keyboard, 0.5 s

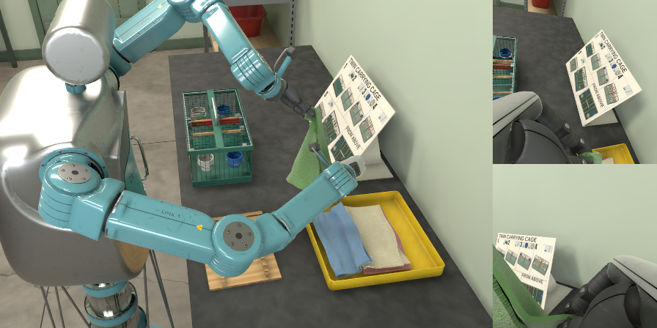R 222 770 998, -28 65 71, 91 -4 40, 0, tips 16 38 126, 22 49 125, 3 48 126. L 151 635 1057, 78 61 -13, 17 -41 -90, 0, tips 15 -37 125, 22 -49 125, 4 -50 125. Base. Camera 1855, 0 60 80, 100 1 0

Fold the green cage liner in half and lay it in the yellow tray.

R> d7 r2 s16 k3 e1 l2 L> d9 f5 s3 i7 e14 l3
